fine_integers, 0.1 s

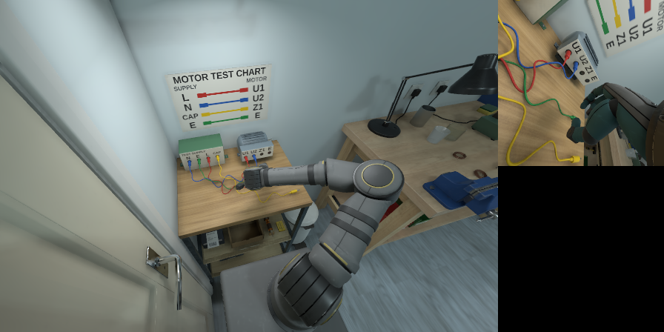R 474 -56 77, 4 -34 -94, 93 -33 16, 12, tips 15 22 90, 14 57 92, 6 37 62. Base. Head -14 48. Camera 16 139 693, 65 -17 -74, -25 -97 0
47377,-5575,7678,23225,16005,-2363,1213,1457,2216,9026,1434,5717,9168,551,3663,6230,0,0,0,-2519,8313

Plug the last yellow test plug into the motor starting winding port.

44231,-9843,5767,19809,18121,-4610,1214,1460,2257,9023,1447,5791,9158,546,3700,6307,-1,2,0,-2515,8312
